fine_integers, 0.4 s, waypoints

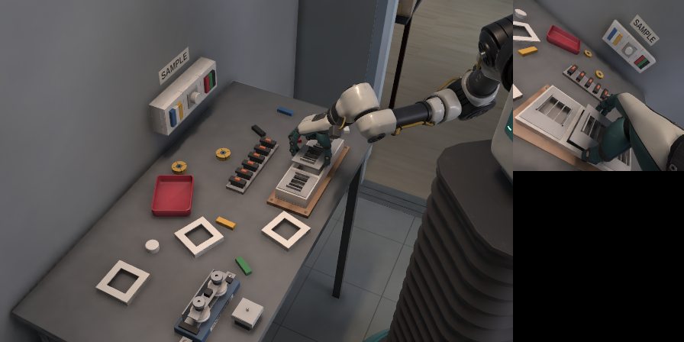R 329 -386 73, 0 0 -100, 79 -61 0, 73, tips 16 0 125, 24 88 126, 6 88 126, -10 42 56, -22 41 51. Base. Camera 665 672 1042, -13 -72 -68, -98 18 0
32948,-38647,7259,-28194,-13831,33,7323,1551,-25,12499,2385,8833,12570,581,8763,12563,-997,4185,5621,-2167,4148,5134,0,0,0

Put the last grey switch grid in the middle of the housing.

32984,-38450,5859,-28208,-14208,479,5861,1541,1166,12597,2368,8446,12582,580,8002,12501,-1044,4138,5671,-2100,4062,5200,-4,9,0
